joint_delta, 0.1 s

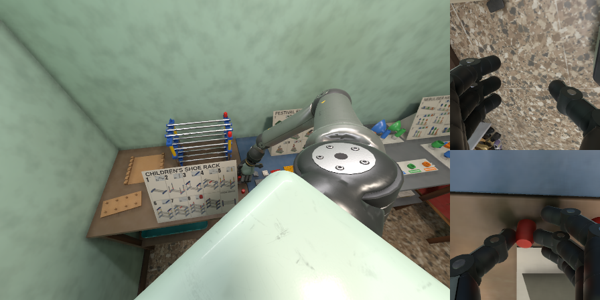R joints 65 71 -122 95 -23 0 -45, 371 -406 805, 13 26 -96, -90 44 0, 15, tips 0 -18 146, 23 25 146, 0 15 143, -23 25 146. L joints -7 12 -123 26 -12 -21 -108, -193 315 524, -32 25 -91, 50 -77 -39, 50, tips 0 34 145, 23 -33 147, 0 -33 147, -23 -33 147. Torso joints 895. Base. Head -41 52. Camera 108 -52 1615, 47 -41 -78, -66 -75 0

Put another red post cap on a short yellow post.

R505505502505494500499485t500520492i500499500m500480490r500500500 L500500500499500500500501t500500500i500500500m500500500r500500500 B500500500 E500500
